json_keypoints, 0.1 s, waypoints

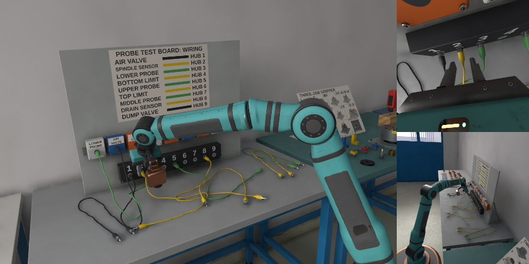R 882 246 82, 41 -19 -89, -42 -91 0, 33. Base. Camera 12 948 582, 61 -74 -30, -78 -62 -5
{"arm": {"points": [832.5, 269.5, 189.2, 892.9, 270.2, 82.2, 870.6, 222.4, 82.4]}, "base": [0.0, 0.0, 0.000]}

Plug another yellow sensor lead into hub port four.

{"arm": {"points": [777.9, 292.3, 232.9, 837.5, 284.1, 125.7, 808.2, 240.4, 125.7]}, "base": [0.1, -0.9, 0.000]}
